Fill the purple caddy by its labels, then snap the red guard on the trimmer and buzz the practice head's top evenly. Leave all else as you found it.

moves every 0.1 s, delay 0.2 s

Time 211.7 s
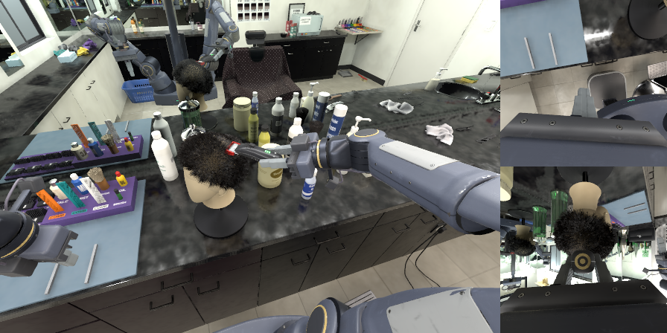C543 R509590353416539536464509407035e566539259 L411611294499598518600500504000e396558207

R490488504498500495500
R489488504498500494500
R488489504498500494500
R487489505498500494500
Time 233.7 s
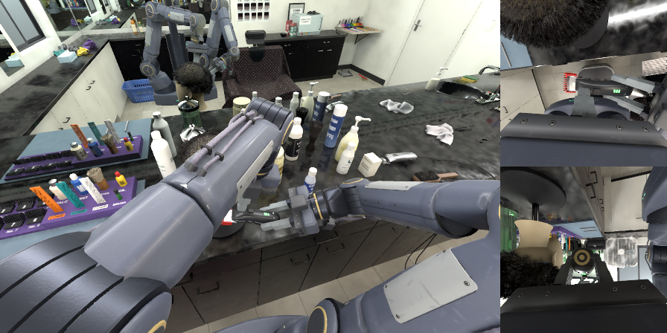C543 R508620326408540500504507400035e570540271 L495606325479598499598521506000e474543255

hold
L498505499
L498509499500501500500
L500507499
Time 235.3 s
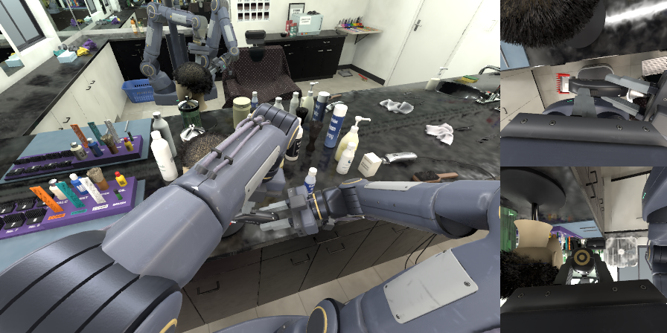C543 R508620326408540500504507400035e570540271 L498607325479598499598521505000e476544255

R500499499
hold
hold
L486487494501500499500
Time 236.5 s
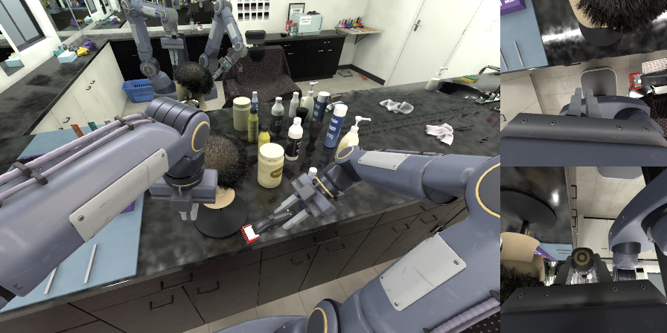C543 R523625329432567471546509412035e572542279 L465600313488599507599512506010e447536238

R544509522518463483500 L442511479503500497537
R543508525519462487500 L442511479503500496500
R544508528520461490500 L442511479503500496514e440530471
R542507529519460494500 L446510480503501497500
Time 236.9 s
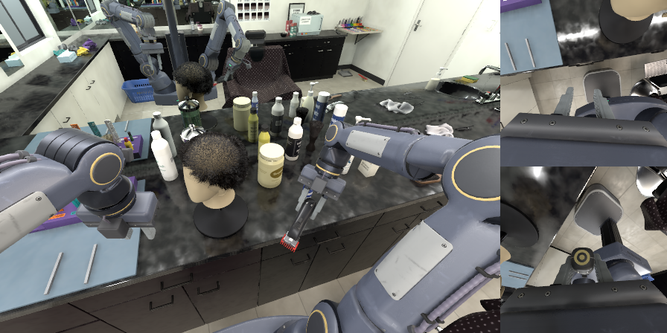C543 R542629338473590465587508452035e573545288 L440605305493599512600506505043e421540226

R542507532517459497500 L449509481503501498500
R542508533514458500500 L457506484502500499500
R543508534511456501500 L467503488501500499500e482520483
R541508534507456501500e513514519 L483500494
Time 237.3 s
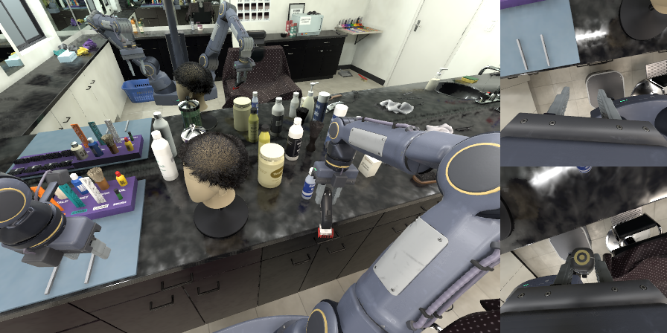C543 R561633352495598482599507512035e574546291 L417610296499599517600501504050e399554213

R541509535503455501500
R541510535500456499500
R539510535498456497500 L501499499
R538511535497457494500
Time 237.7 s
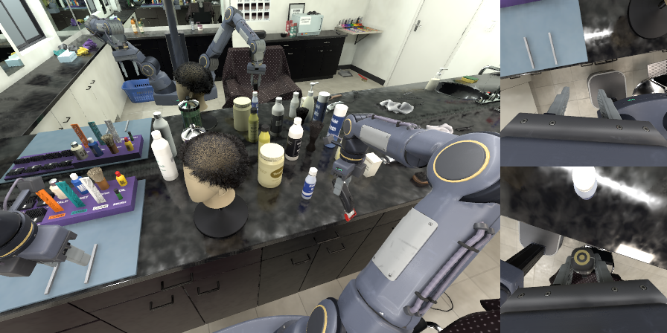C543 R578637368503599489570506571035e579552299 L410611294500599517600500504050e394560208

R537512536497457492500
R536514538498456489500
R532515539500459488500
R525517537501466489500
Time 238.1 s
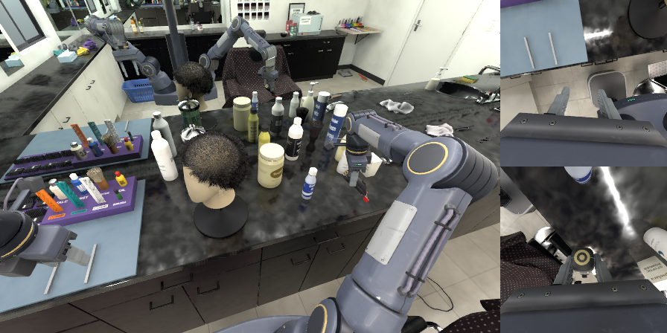C543 R595643384519598491513506599035e582563312 L410611294499599517600500504050e394560208

R519518534502474491500
R511518527501485495500
R504515519501494498500
R500508509
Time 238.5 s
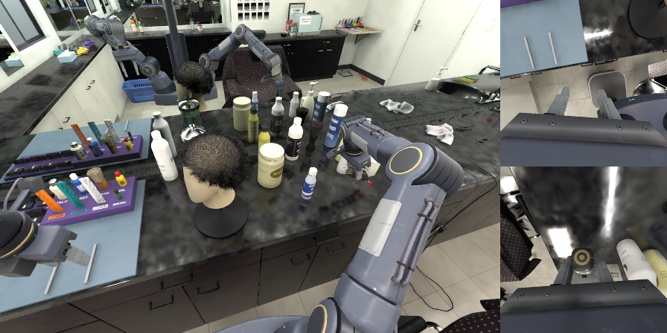C543 R605651400534594504469507595035e583572321 L410611294499599517600500504050e394560208

R500501501
hold
hold
hold
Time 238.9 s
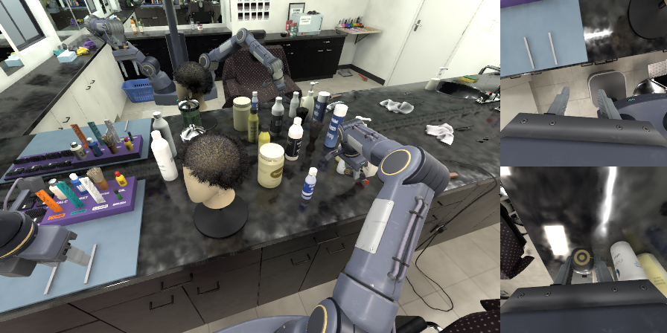C543 R605655404534594506466507594035e582577325 L410611294499599517600500504050e394560208

hold
R499502500
R499505500500501499500
R500506500
R500504500
R500502499
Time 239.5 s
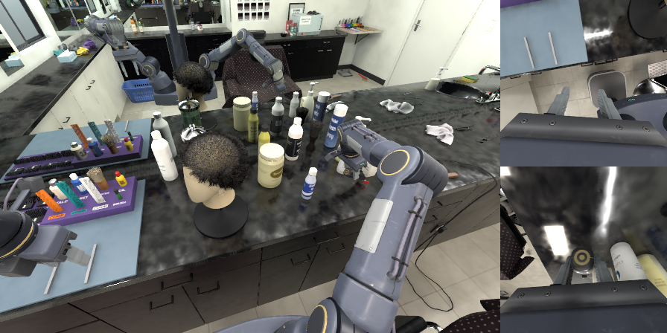C543 R605656404535594505467507594035e582578326 L410611294499599517600500504050e394560208

R499501498
R496504497
R493508497
R492511497
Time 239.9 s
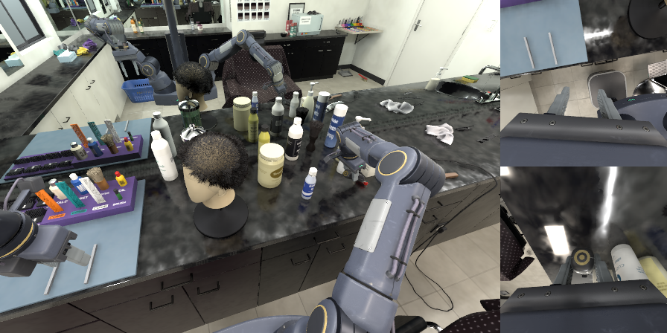C543 R605658404535594505467507594035e582579326 L410611294499599517600500504050e394560208

R492512497e503505502
R493512498
R494513498
R495513497
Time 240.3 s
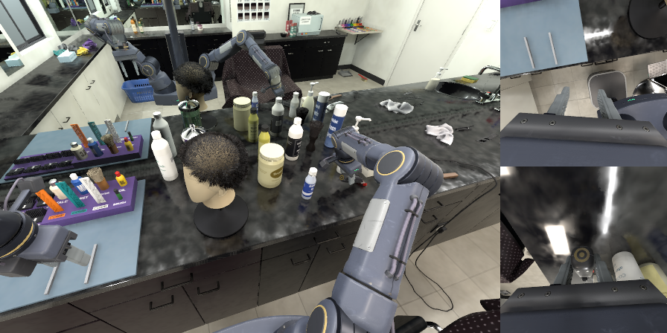C543 R602663403536593505468507594035e582579327 L410611294499599517600500504050e394560208

R495513497
R496513498
R497512498
R498507498
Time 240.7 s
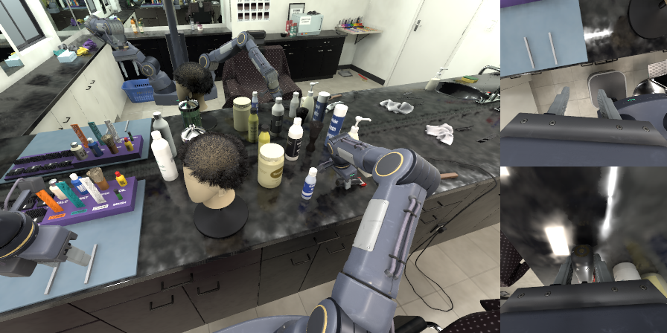C543 R600669402536593505467507594035e582581328 L410611294499599517600500504050e394560208

R499502499
hold
hold
R500499499500500501512
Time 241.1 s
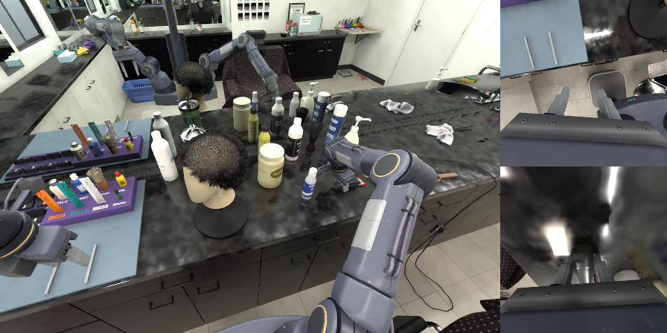C543 R599672402536593505467507594035e582582329 L410611294499599517600500504050e394560208

hold
hold
hold
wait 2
R498492498
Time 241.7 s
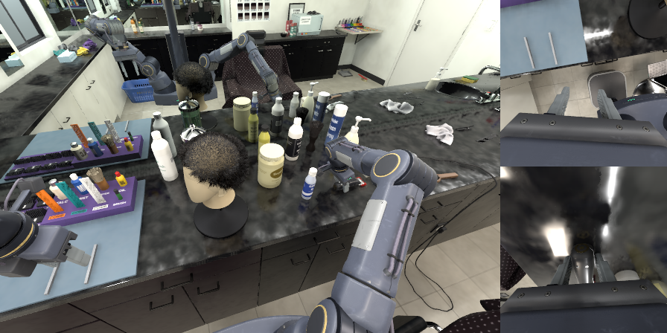C543 R599672402535594505467507594047e582582329 L410611294499599517600500504050e394560208

R496478498
R493464497
R493455496501500500500
R493452495
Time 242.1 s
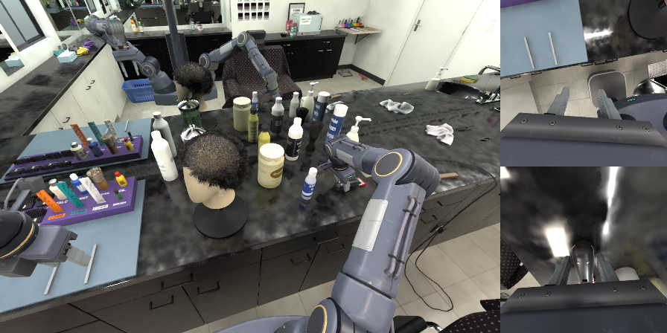C543 R598668402535594505467507594047e582580327 L410611294499599517600500504050e394560207

R493451494501500501500
R493451494502500501500
R493452494502500501500
R494457494503500501500
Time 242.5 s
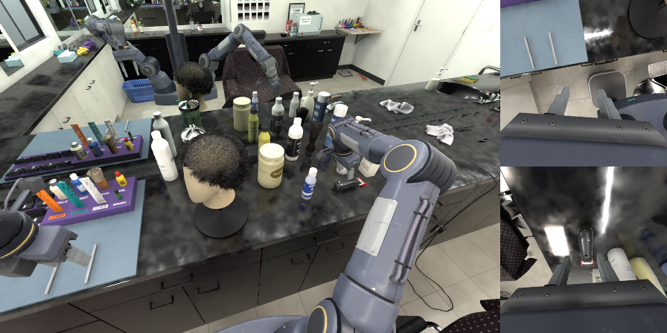C543 R595648400534594507467505594047e580570321 L410611294499599517600500504050e394560208

R495467494503500501500
R496481495502500500500
R498492498501500500500
R500498499
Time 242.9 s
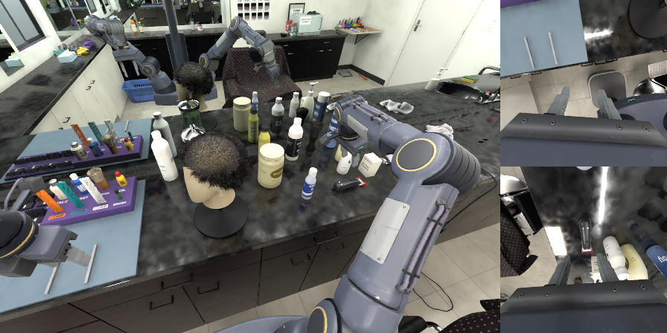C543 R593630398533594511467501594047e578562314 L410611294499599517600500504050e394560208

hold
hold
hold
hold
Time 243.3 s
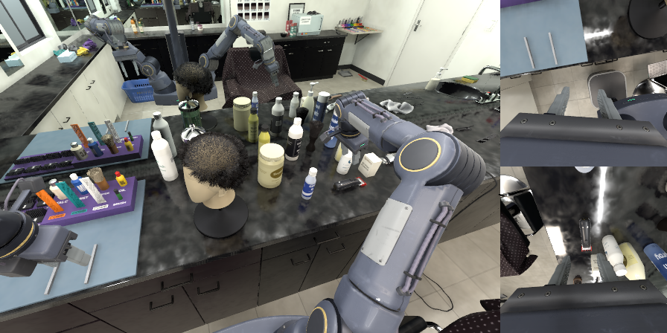C543 R592628398533594511467500594047e578561313 L410611294499599517600500504050e394559208

hold
R501499499
hold
hold
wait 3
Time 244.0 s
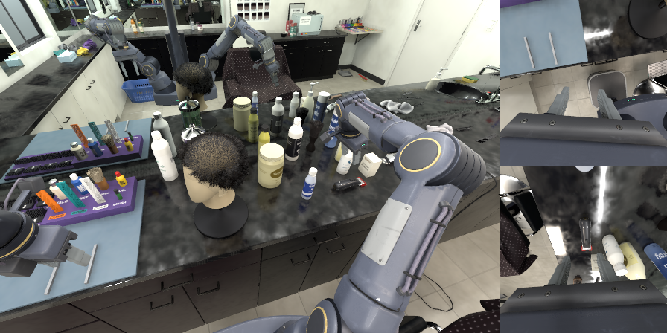C543 R593628398533594511467500594047e578561313 L410611294499599517600500504050e394560208

hold
hold
hold
hold
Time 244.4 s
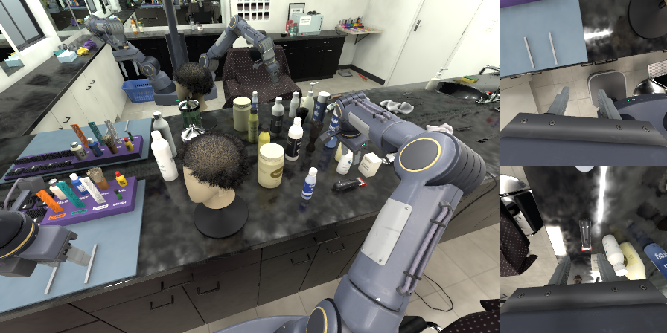C543 R593628398533594511467500594047e578561313 L410611294499599517600500504050e394560208

hold
hold
hold
hold
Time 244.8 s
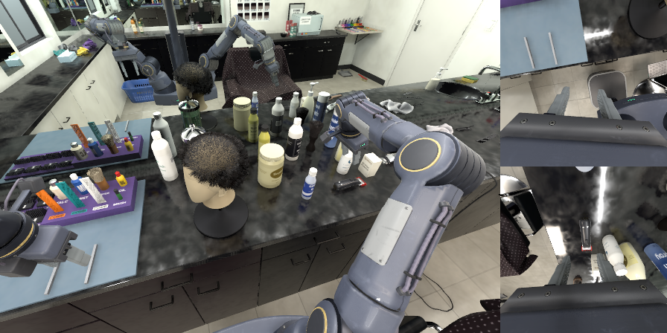C543 R593628398533594511467500594047e578561313 L410611294499599517600500504050e394560208

done
